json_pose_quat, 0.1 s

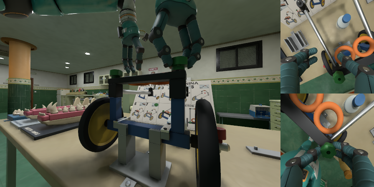R 397 30 1158, -3 -1 -100, 67 -74 -2, 24, tips 0 -20 145, 12 20 146, -12 23 146. L 506 173 1187, 17 -7 -98, -63 -77 -5, 46, tips 0 32 146, 12 -31 147, -12 -31 146. Base. Head 21 -1. Camera 192 32 1089, 94 35 1, 35 -94 0
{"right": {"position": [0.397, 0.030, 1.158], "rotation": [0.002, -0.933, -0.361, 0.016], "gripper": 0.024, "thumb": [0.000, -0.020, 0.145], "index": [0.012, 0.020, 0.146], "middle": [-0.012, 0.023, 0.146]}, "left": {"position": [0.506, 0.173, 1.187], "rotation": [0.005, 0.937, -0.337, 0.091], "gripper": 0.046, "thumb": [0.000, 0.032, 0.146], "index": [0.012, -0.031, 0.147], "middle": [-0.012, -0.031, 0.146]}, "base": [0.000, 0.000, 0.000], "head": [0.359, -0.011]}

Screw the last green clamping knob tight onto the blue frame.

{"right": {"position": [0.397, 0.030, 1.159], "rotation": [0.002, -0.993, -0.114, 0.015], "gripper": 0.010, "thumb": [0.000, -0.006, 0.139], "index": [0.012, 0.009, 0.142], "middle": [-0.012, 0.010, 0.143]}, "left": {"gripper": 0.047, "thumb": [0.000, 0.033, 0.146]}}
